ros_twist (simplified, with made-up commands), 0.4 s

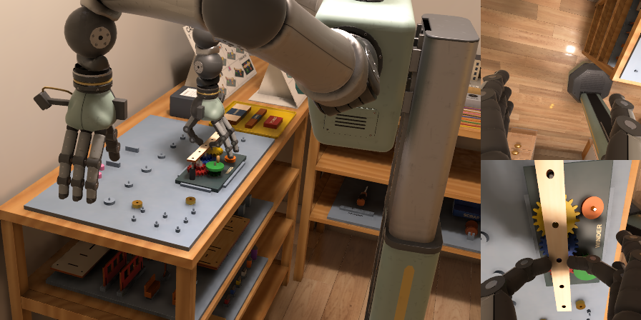R 428 -282 84, -2 1 -100, -99 13 2, 17, tips 0 -20 130, 23 77 145, 0 15 131, -23 79 145. L 447 392 326, 0 0 -100, 0 -100 0, 126, tips 0 76 145, 23 -74 147, 0 -74 147, -23 -74 147. Base. Camera 48 1259 806, 16 -89 -43, -98 -21 6

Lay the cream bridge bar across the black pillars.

right_twist: {linear: {x: -0.002, y: 0.001, z: -0.017}, angular: {x: 0.00, y: 0.00, z: 0.00}}
right_gripper: {position: 0.003}
right_thumb: {thumb_x: 0.000, thumb_y: 0.000, thumb_z: 0.000}
right_index: {index_x: 0.000, index_y: 0.000, index_z: 0.000}
right_middle: {middle_x: 0.000, middle_y: 0.000, middle_z: 0.000}
right_ring: {ring_x: 0.000, ring_y: 0.000, ring_z: 0.000}
left_twist: {linear: {x: 0.000, y: 0.000, z: 0.000}, angular: {x: 0.00, y: 0.00, z: 0.00}}
left_gripper: {position: 0.126}
left_thumb: {thumb_x: 0.000, thumb_y: 0.000, thumb_z: 0.000}
left_index: {index_x: 0.000, index_y: 0.000, index_z: 0.000}
left_middle: {middle_x: 0.000, middle_y: 0.000, middle_z: 0.000}
left_ring: {ring_x: 0.000, ring_y: 0.000, ring_z: 0.000}
cmd_vel: {linear: {x: 0.000, y: 0.000}, angular: {z: 0.000}}
